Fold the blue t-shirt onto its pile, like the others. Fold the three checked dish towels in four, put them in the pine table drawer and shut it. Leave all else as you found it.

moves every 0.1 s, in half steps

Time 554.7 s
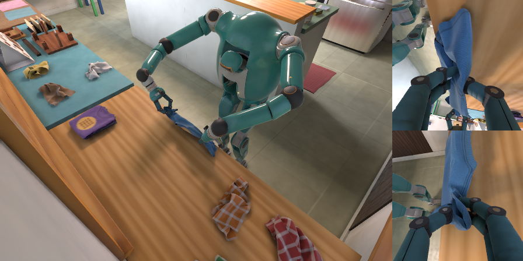C547 R458726491553578467432515428000t500495642i512509645m488507645e454677580 L507726439477585548425516435000t500501641i512494644m488492645e588651430

R452530455508498497500 L452530455504502493500
R468520473507498498500 L468518470503502494500
R487508490 L488506486
hold
hold
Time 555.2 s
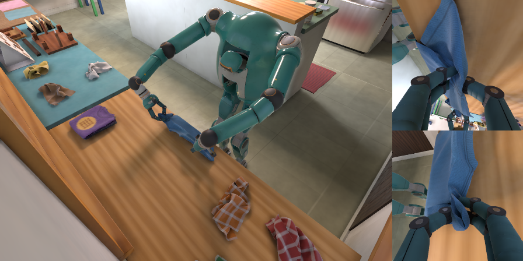C547 R451730485555579471434520428000t500495642i512509645m488507645e457675565 L500730433481584550425520437000t500501641i512494644m488492645e575657435

hold
hold
hold
hold
hold
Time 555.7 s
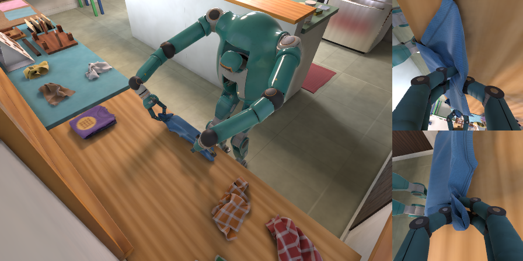C547 R451730485554579471433520428000t500495642i512509645m488507645e457675565 L500730433481584550425520437000t500501641i512494645m488492645e575657435

L500500500 B504500500
B514500500
B527500500
B539500501
B549500501
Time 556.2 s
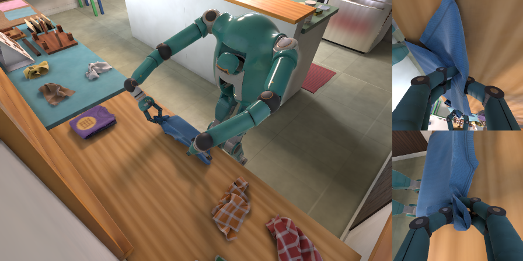C547 R444730478554579471433519428000t500495642i512509645m488507645e450675558 L493730426480584550425520437000t500501641i512494645m488493645e568657428

B557500501
B561500501
B562500501
B560500501
B556500501
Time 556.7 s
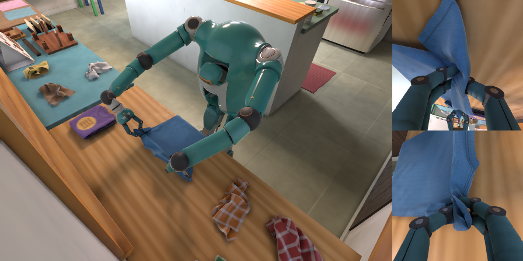C547 R420731455554579472434520428000t500495642i512509645m488507645e426675535 L470731403480584550425520436000t500501641i512494645m488493645e544657406

B547500500
B537500500
B525500500
B512500501
hold
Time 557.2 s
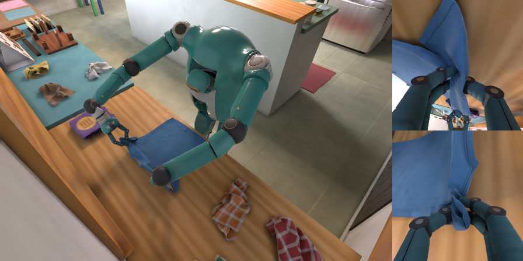C547 R407731442555579472434520428000t500495642i512509645m488507645e413675523 L457731390481584550426521436000t500501641i512494645m488493645e532657393

hold
hold
hold
hold
hold
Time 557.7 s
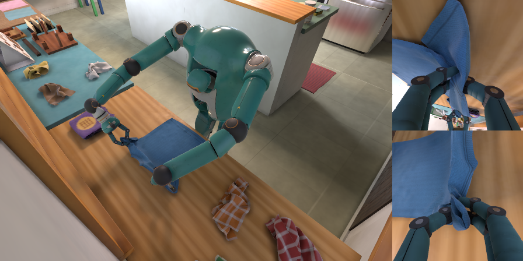C547 R408731442555579472434520428000t500495642i512509645m488507645e413675523 L457731391480584550426520436000t500501641i512494645m488493645e532657393

hold
hold
hold
hold
hold
hold
hold
L500500500
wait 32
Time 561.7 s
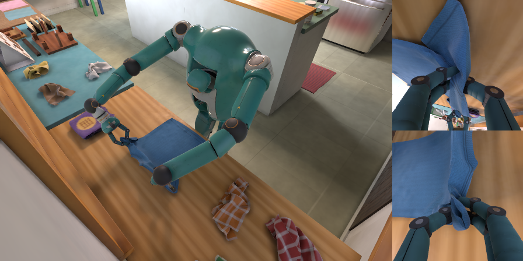C547 R408730442555579472434520428000t500495642i512509645m488507645e413675523 L457730391480584550426520436000t500501641i512494645m488493645e532657393

R497510497504502504500 L497510494497500497500
R494522494509504508500 L494520492493502493500
R491526492513506510500 L493524493491502492500
R493524490513506510500 L493522493490502493500
R493520493512506511500 L494520492490502493500
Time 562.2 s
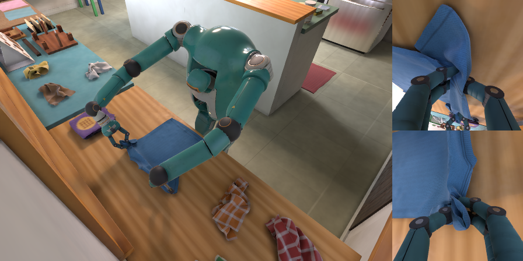C547 R406735441548584476430521432000t500495642i512509645m488507645e415674518 L456735389485588545426521436000t500501641i512494645m488493645e526659397

R496518496512506511500 L494518492490502493500
R496512496512506511500 L494512494490500493500
R496508496510506510500t500519489i500482492m500483492 L496508493491500492500
R496504496509504508500t500514493i500487494m500487494 L496504496493502496500t500488493i500513494m500514493
R497502497507502507500t500511494i500489495m500489495 L497502497494502497500t500502501i500501499m500503498
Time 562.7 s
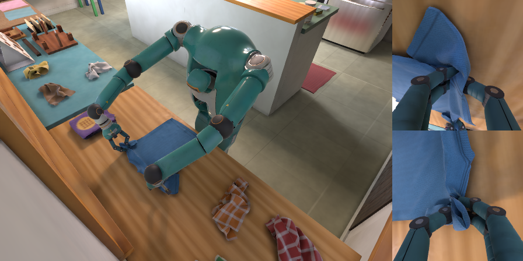C547 R405739440540590482425521438000t500495642i512509645m488508645e416673515 L455739388492592538426520436000t500501641i512494645m488493645e521660400

R499500499504502507500t500507497i500492497m500493497 L500502497494500497500t500511504i500494502m500495501
R500500500503502506500t500497501i500500499m500501500 L500502500494500497500t500514505i500492502m500493501
R500500500503502506500t500489503i500506501m500507501 L499500499493500499500t500515504i500491501m500492501
R500498497504502507500i500506501m500507501 L497498500494500500500t500509502i500494501
R500498497504502507500t500488502i500509501m500510501 L499500501496500499500t500505500i500495500m500495500
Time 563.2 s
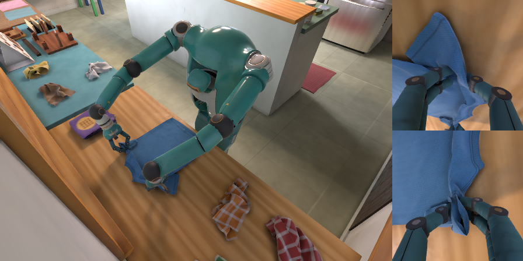C547 R404739439534593485422518440009t500487645i512513646m488513646e416672515 L455739387493594533426518435016t500518646i512485647m488484647e521658400

R500500497503502506500t500494501i500505501m500505501 L499502499494500497500t500503500i500496500m500496500
R499500499503504506500t500494500i500506500m500505500 L497500500493500499500t500503500i500496500m500496500
R500500500503504506500i500504500m500504500 L499500501494500500500t500503500i500496500m500496500
R501500499504502507500t500496500i500505500m500505500 L500500500496500499500t500504500i500496500m500496500
R499500499504502507500t500497500i500504500m500504500 L499500499494500497500
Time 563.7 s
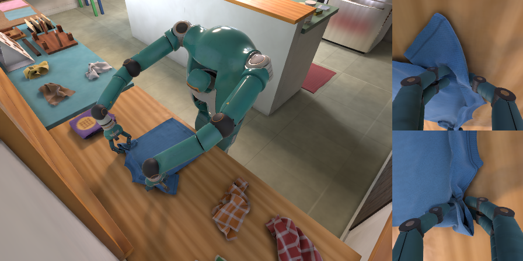C547 R404739439528595488420516443026t500478645i512521646m488521647e416671515 L454739387495596528427515434026t500523646i512479647m488479647e521657399

R499498496503502506500t500496500i500505500m500505500 L496500499494500497500t500504500i500496500m500496500
R497500497503502506500t500496500 L494502497493500499500
R497500494503502508500 L494502494490500502500
R494498492500504511500t500498500i500502500m500502500 L490500493487500504500
R490498490497504511500 L484500488483498506500i500499500
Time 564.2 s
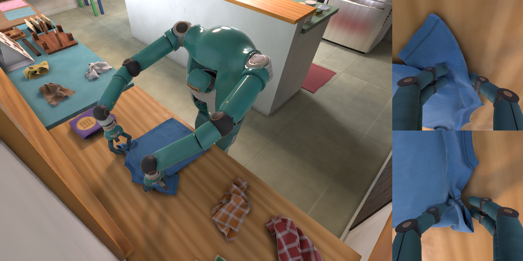C547 R403738438520597489417511445036t500473646i512526647m488526647e416670513 L453739386494598520427510433034t500526646i512475647m488475647e520655399

R486500492497502511500t500498500i500502500m500502500 L477502483483498506500
R484500488497502511500t500499500i500501500 L473502482485500505500
R481498485499504513500t500499500i500501500 L470502479485500505500
R481496485499504513500t500499500 L471502478483498506500
R481494485497504511500 L474500478483498506500
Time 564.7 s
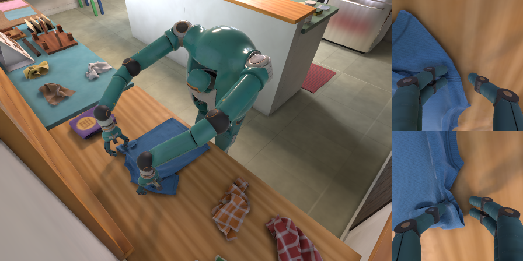C547 R398738434509599487415500447039t500471646i512527647m488528647e416668512 L446740380490599505428496431035t500526646i512475647m488475647e516655402

R480486486497510511500 L476490479487500507500
R480476486497516511500 L477480478489500509500
R481462488497520511500 L480468481492500509500
R483454492499518510500 L484460485493500507500t500501500i500499500m500499500
R489452500499516504500 L491456492
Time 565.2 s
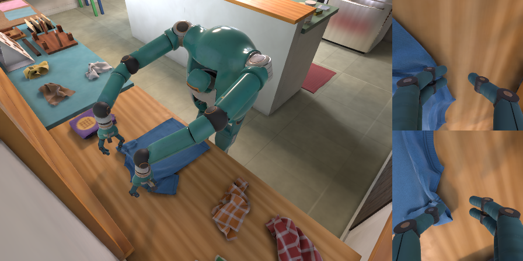C547 R393730431497599484409491460040t500471646i512528647m488528647e415664511 L440734374483598495428484432035t500527646i512474647m488475647e515651402

R494454506500516500500 L501456499499498501500t500502500m500498500
R500456511500516497500 L509454503i500499500
R503454514500516497500 L513452504i500498500m500498500
R509454520500514497500 L520448508
R512456522500514497500 L524450512
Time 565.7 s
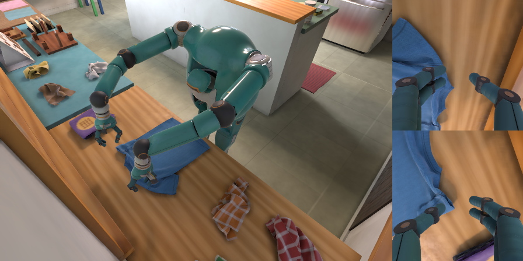C547 R393718434496599484404491474040t500471646i512528647m488528647e411658516 L442721375482598494429483432039t500528646i512472647m488472647e521641398

R510472515 L517468508
hold
R500502500
hold
L500498500
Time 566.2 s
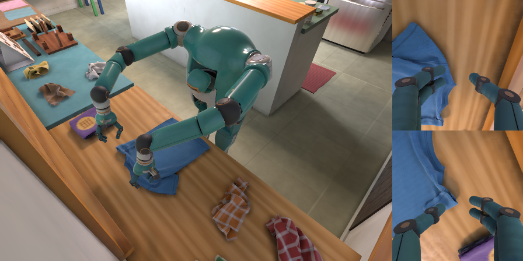C547 R394714436496599484403492477040t500471646i512528647m488528647e409656519 L444717376482598494429483432039t500528646i512472647m488472647e524637396

hold
hold
R501500499
hold
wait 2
R514504503500514497500t500498500i500503500m500502500 L510498510499514499500
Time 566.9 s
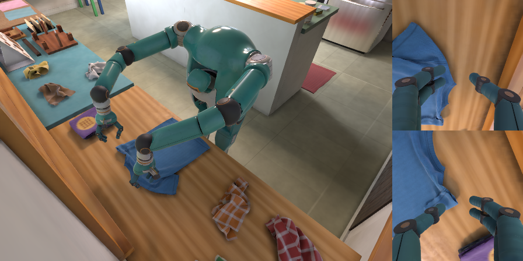C547 R395714436496599484403492478040t500471646i512528647m488528647e409656518 L444717376482598494428483432039t500528646i512472647m488472647e524637396

R530510506501528496500t500496500i500504500m500504500 L522496521496526496500i500501500m500501500
R534512508501534496500i500504500m500504500 L526494525497528494500
R534514508501534496500t500497500i500503500m500504500 L525494526497528494500
R531518508503532494500t500497500i500504500m500504500 L523494525497530494500
R528518505504532496500t500496500i500504500m500504500 L525496524496530493500
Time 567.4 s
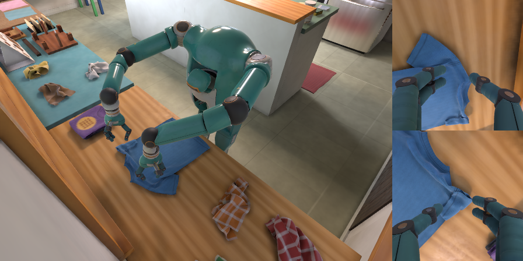C547 R403718438496599487400496506049t500466646i512532647m488533647e409659520 L450715382485599495413484453039t500528646i512473647m488473647e529633394

R527518504504532496500t500496500i500504500m500504500e507520496 L526498525496530493500
R527520504501532496500t500496500i500503500m500503500 L526496528497530492500
R523522502501534496500t500496500i500504500m500504500 L525496526498528493500
R521522501501534496500t500496500i500504500m500504500 L523496528497528494500t500499500i500501500m500501500e510482498
R520524500503532494500t500496500i500504500m500504500 L525498526497530494500
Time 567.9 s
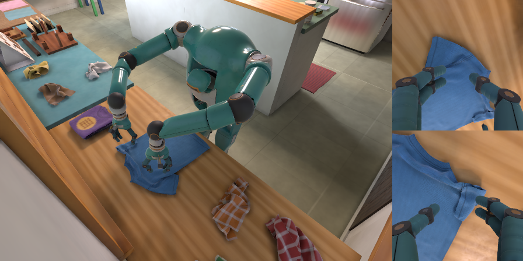C547 R410724439496599490408500539061t500460646i512538647m488539647e411664519 L458714390490599495402489482038t500528646i512473647m488473647e533630393

R517524500503532494500t500497500i500504500m500504500 L525498526496530493500
R513524498501532496500t500496500i500504500m500504500 L525500526496528493500
R513524496501530496500 L523500528497530494500
R510530496503526497500i500502500 L526500531501534493500
R508536494501520499500 L526500531504536493500
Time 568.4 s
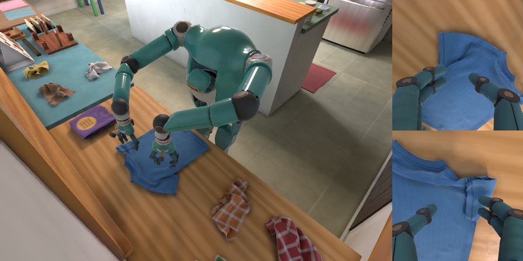C547 R414731438497600493422502563070t500456646i512543647m488543647e414668516 L465714398494600496401495512037t500528646i512474647m488474647e536627392

R508540494499516499500i500501500m500501500 L525500532504536493500
R507540496499514499500t500499500i500501500 L523500533504538493500
R507532496499514499500 L520500531504538493500
R504524496500514500500i500501500 L519502529504536493500
R497514494 L516502524503528494500
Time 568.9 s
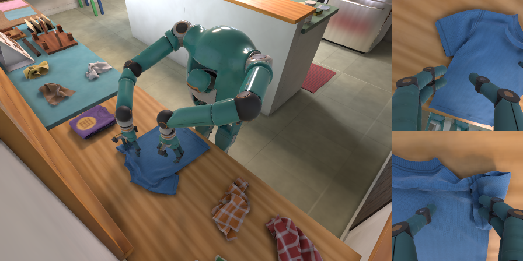C547 R415740437497600493431503573071t500455646i512543647m488543647e416673515 L471714407500600500411500545037t500528646i512474647m488474647e538627391

R493506493500502500500 L512500520501520499500
R487500488 L510500515500516500500
R483500483 L509500514500516500500
R476502479 L509500511500516500500
R474502475 L507500510500514500500
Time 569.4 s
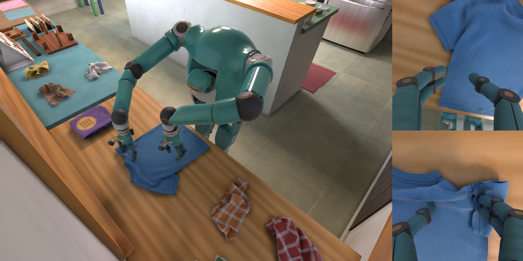C547 R410740432497600493431503573071t500455646i512544647m488543647e419672511 L473714411500600500419500558037t500528646i512474647m488474647e539626391

R471500472 L507500510500514500500e501492501
R471500472 L507500510500514500500
R471500475m500501500 L506500511500516500500
R474502475 L507500513500516500500
R477502478 L509500514500516500500
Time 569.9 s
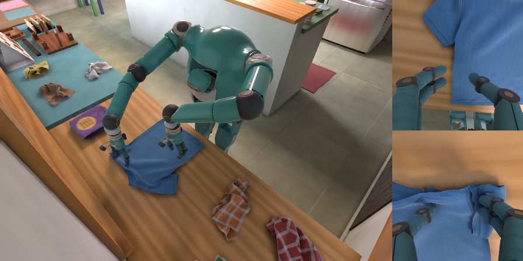C547 R403740425498600493431504573072t500455646i512544647m488543647e425669501 L475714414500600500428500569037t500528646i512474647m488474647e539625391

R480498483t500503500i500497500m500498500 L509500514500514500500
R481488490499500504500t500511499i500492499m500492499 L509500520501508499500
R482478496497500509500t500523496i500483498m500483498 L509500525
R482468502497500509500t500534491i500474495m500473495 L508500527
R482460507499502507500t500528492i500476495m500476495 L507500521
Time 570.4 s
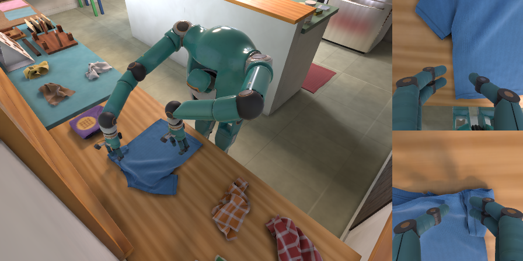C547 R398736424493599492431501573033t500477642i512527645m488527645e425666499 L477714419500600501432500573037t500528646i512474647m488474647e539625391

R488458516t500487504i500507502m500507502 L507500515
R493470519503500500500 L507500510
R497486511 L504500504
hold
Rt500497500
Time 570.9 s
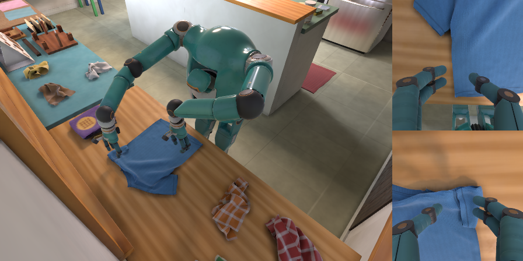C547 R396730427492599493432500573052t500465646i512534646m488534647e421663502 L479714421500600501432500573037t500528646i512474647m488474647e539625391

R499500501t500506500i500495500m500495500 L495500511t500499500i500501500m500501500
R496500504500498500500t500506500i500495500 L475500546500498500500
R493500510501496499500i500495500m500495500 L458502576
R490500513501496499500t500505498i500497499m500496499 L449506587500496500500
R490502510501496499500t500501500i500499500m500499500 L452508584t500499500i500501500m500501500
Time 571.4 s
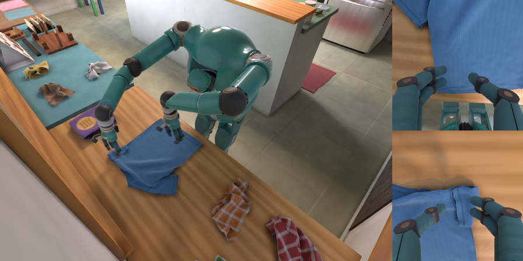C547 R395730429493599493430500571039t500472645i512528646m488528646e420663504 L470715437501600500430500571035t500527646i512474647m488474647e527626396

R493502507501496499500i500499500m500499500 L456510580499496501500e427506544
R495500509501496499500t500500501 L461512579499496501500i500501500m500501500e432506548
R493500510501496499500t500505499i500497500m500496500 L462516574500496500500e439512546
R492502509t500501500i500499500m500499500 L463518570501496501500t500499500i500501500m500501500
R493506507503498497500 L466520570
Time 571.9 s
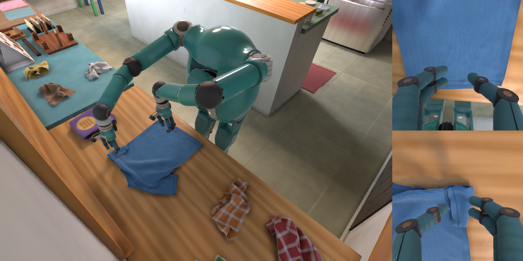C547 R393730431494600494428500569035t500474645i512527646m488526647e419663505 L460718455500600500428500569033t500526646i512475647m488475647e509629409

R494504506503496497500i500499500 L467520566500496500500i500501500m500501500
R496502504 L470524563500496500500
R494504506503496500500 L471526561t500499500i500501500m500501500
R494504506503496500500 L474526558500496503500
R496506504501496499500 L474530556
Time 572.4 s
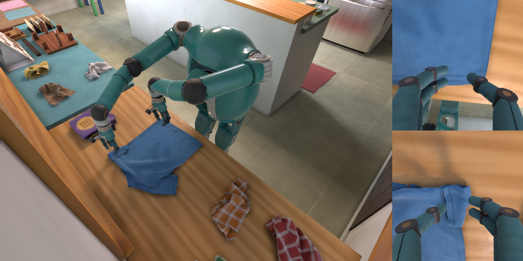C547 R392731433496600496425499566036t500473646i512526646m488526647e420663504 L451726474500600500425500566030t500524646i512477647m488477647e497636422

R496514504 L478538551
R497524503501500499500 L481550548500500500500
R497534503 L484562546
R499534501501500499500 L487560537
R497520500 L492534520
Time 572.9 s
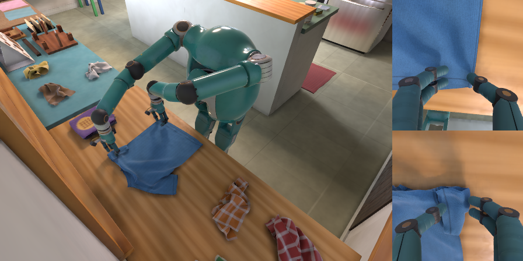C547 R391738433497600498425500566036t500473646i512526646m488526647e423666502 L446740486500600500425500566030t500524646i512477647m488477647e490647435

L497510506
R500500500
hold
hold
hold
R500510500501500499500 L501504501
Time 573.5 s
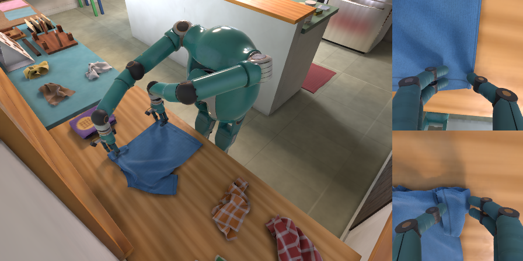C547 R391738433497600497425500566036t500473646i512526646m488526647e423666501 L446740486500600500425500566030t500524646i512477647m488477647e490648436

R501518501 L503508503
R503514500501500499500 L503508503
hold
hold
hold
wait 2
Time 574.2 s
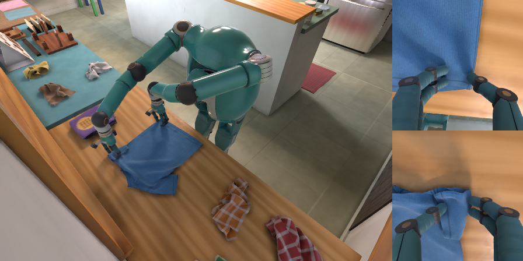C547 R391741433498600498425500566037t500473646i512526646m488527647e425667499 L447741487500600500425500566030t500524646i512477647m488477647e490649436

R497502500
hold
Rt500500499
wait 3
R500502500
R500506500 L500504500
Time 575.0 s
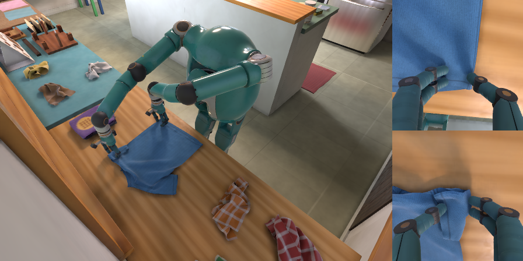C547 R391741433498600498425500566037t500472645i512526646m488527647e425667499 L447741487500600500425500566030t500524646i512477647m488477647e490649436

R501508499t500502500i500498500m500498500 L500506500
R501506499t500506499i500495499m500494499 L500506500
R500506500t500510498i500492498m500491498 L500506500
Rt500507499i500494499m500493499 L500506500
R497506503t500503500i500497500m500497500 L500506500
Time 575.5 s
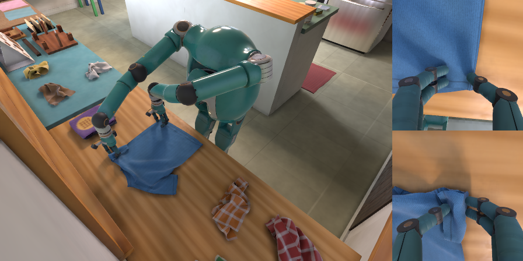C547 R391742433499600498425500566023t500480643i512519645m488519645e426667498 L447742486500600500425500566030t500524646i512477646m488477646e490650436

R497506503
Rt500500501i500500501 Lt500496499i500502500m500502500
R500506500t500498501i500502501m500502500 L501506499t500489496i500507498m500507498
R501506499t500497502i500503501m500502501 L503506497t500481493i500514496m500514496
R501506499m500502501 L503504497t500474488i500521493m500521493
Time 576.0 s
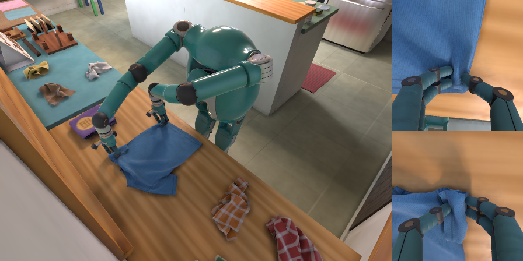C547 R391742433499600498425500566023t500480644i512521646m488521646e427667498 L447743486500600500425500566006t500510641i512486644m488486644e490650436

R503506497t500500501i500497500m500498500 L503502497t500478489i500519493m500519493
R504506499t500511496i500488496m500488496 L501502496t500488495i500513496m500512496
R506506497t500521490i500479492m500480492 L501502496t500492498i500509498m500509498
R503504497t500524488i500478491m500478491 L503504494t500495499i500507499m500506499
R503502497t500518491 L504506496t500492497i500509497m500509497
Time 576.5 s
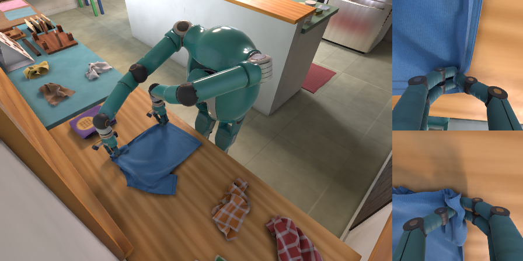C547 R392742432498600498425500566002t500491640i512510643m488510643e427667497 L448743486500600500425500566000t500505640i512492644m488492644e490650435

R503504497m500485494 L504506496t500494498i500507498m500507498
R503506497t500518492i500484494m500484494 L504506496t500490496i500509496m500509496
R504504496t500518491 L506506494i500510496m500510496
R504504496i500483493 L506508494t500483491i500515493m500515493
R506506497t500518490i500482492m500482492 L506508494t500482490i500517492m500516492
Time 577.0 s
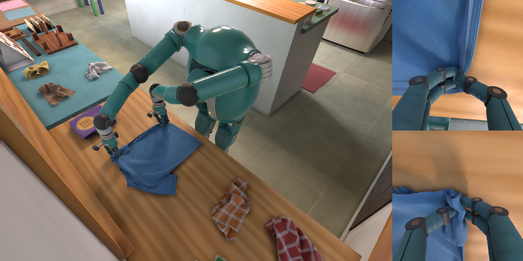C547 R393743431498600498425500566002t500492641i512510644m488511644e429667496 L449743485499600500425499566000t500504641i512493644m488493644e490650434

R504506496 L506506494t500481489m500517492
R504506496 L506506494i500517492
R506506494
hold
R501504499 L501506496
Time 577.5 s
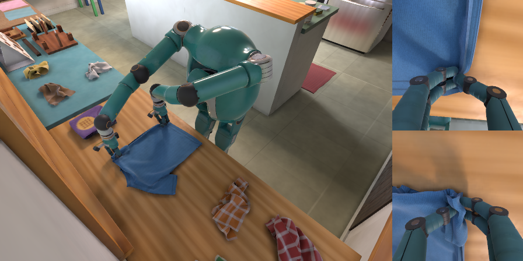C547 R394743431498600498425500566001t500492641i512510644m488511644e429667495 L449743485499600500425499566000t500504641i512493644m488493644e491649434

hold
hold
R501506499
hold
hold
R503494497499500504500 L503496497501500501500
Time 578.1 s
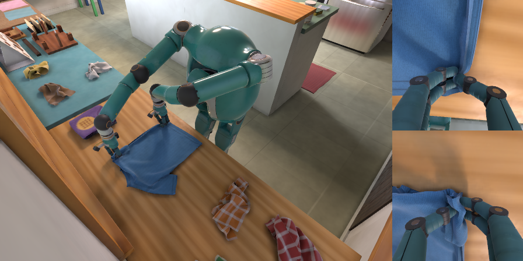C547 R394743431498600498425500566001t500492641i512510644m488511644e429667495 L449743485499600500425499566000t500504641i512493644m488493644e491649434

R504482496496500510500 L504486496504500504500
R504476496495500511500t500519490i500482492 L504480496507500504500i500517491m500518491
R507474496495500511500m500482492 L506480497506500503500
R510478496496500510500 L508484497504500504500
R510482493496500510500i500481491 L507486496506500506500
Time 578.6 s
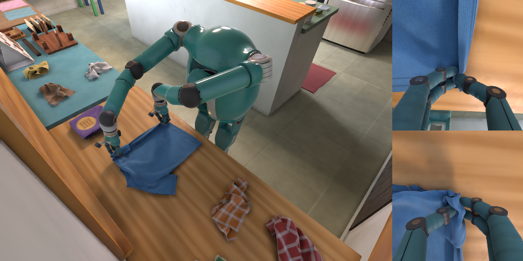C547 R395737429488599494425495566001t500492641i512510645m488511645e422666503 L451738484496600504425494566000t500504641i512493644m488493644e493646428

R514484488499500513500t500520489m500481491 L510488493510500507500
R517484486502500516500 L513490490514500511500
R522486480505500515500 L515492487516500512500
R525486477506502514500 L518494484516500512500
R526490475506502514500 L519496483514500514500
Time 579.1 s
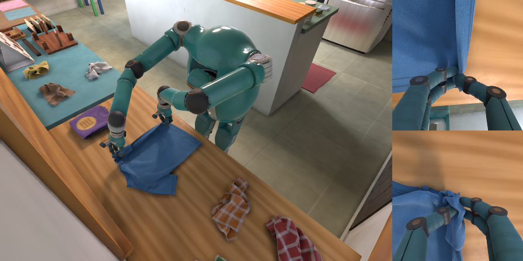C547 R400732424475597496427484566001t500492641i512510645m488511645e424664500 L454735481485598516426478564000t500504641i512493644m488493644e500645417

R526496475505500515500m500480491 L518498484514500514500
R529502475506500517500 L517502486514500511500
R528506477509502517500 L517506486514500511500
R529512475509502517500i500480490 L517508486513500512500
R528520477509502517500 L517510486512500511500
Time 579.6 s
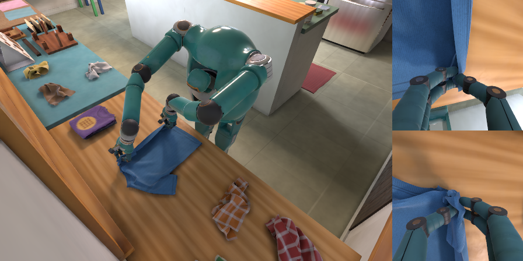C547 R407733418460592503431468565001t500493641i512510645m488511645e435663489 L458736477473592528430461560000t500504641i512493644m488493644e511648406

R529524475509502517500t500520489 L517514486513500510500
R528524477509502517500 L515516487513500510500e538522472
R518516487 L511510491507500507500e524512484
Rm500479490
R497500500
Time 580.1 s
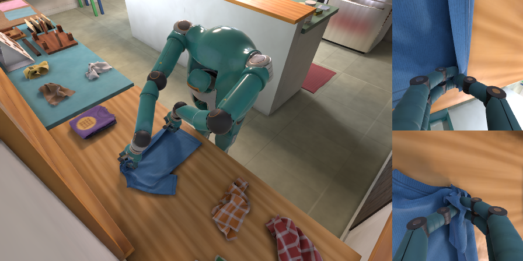C547 R412736414451587508436458564000t500493641i512510645m488511646e452666480 L461738474467588535433452557000t500504641i512493644m488493644e519653400

hold
hold
hold
hold
hold
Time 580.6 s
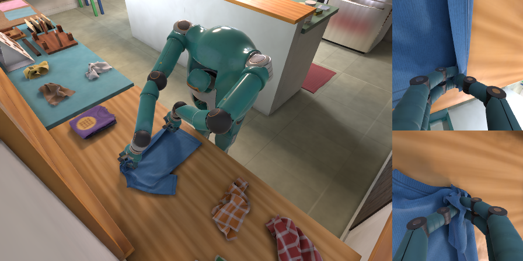C547 R412737414451587508436458564000t500493641i512510645m488511646e453666480 L461738474467588535433452557000t500504641i512493644m488493644e518653400

R500500500499500499500t500518490i500481491m500481491 Lt500485492i500513494m500514494
R500498500497498497500t500517491i500482492 L500500500499500499500t500488494i500511495m500512495
R501498501496498496500t500512495i500487494m500486494 L503498500497500497500t500493497i500507497m500508497
R501498501496500496500t500499501i500499499m500498499 L503498500497500497500t500504501i500498500m500499500
R503498500497500494500t500489504i500507501m500506501 L503498497497500497500t500513504i500491502m500492502
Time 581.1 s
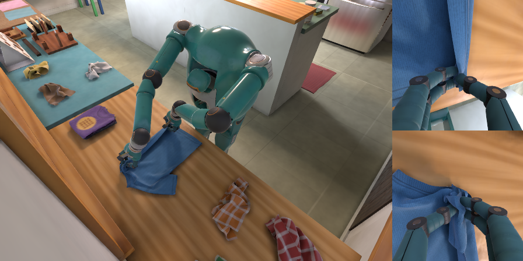C547 R412736414453588505434461565004t500491643i512511646m488512646e447665482 L461738474469589533432454558000t500506642i512492645m488492645e518652401

R504500499497498494500t500489503i500507501m500506501 L504500496497500497500i500492502
R503500497496498496500t500485502i500511500m500511500 L504500496497500497500t500514503i500489501m500489501
R503500497496500496500t500494501i500505500m500505500 L506500497497500497500t500506501i500495501m500495501
R506498497496500496500t500493500i500507500m500507500 L506500497497500497500t500507500i500493500m500493500
R507498496496498496500t500497500 L506500494t500503500i500496500m500496500
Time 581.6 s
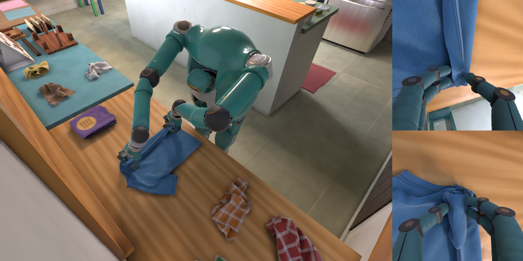C547 R414736413457590501432467565029t500476646i512522646m488522647e443665484 L463738473471590531431458559024t500522646i512480647m488480647e517650401

R506500497496498496500t500494500i500507500m500507500 L506500494497500497500t500506500i500494500m500493500
R507500496496500496500 L507500493496500496500
R510500493493500493500 L510500493493500493500
R513500490490498490500 L513500490490500490500
R515500487490498490500 L517502486487500488500i500499500
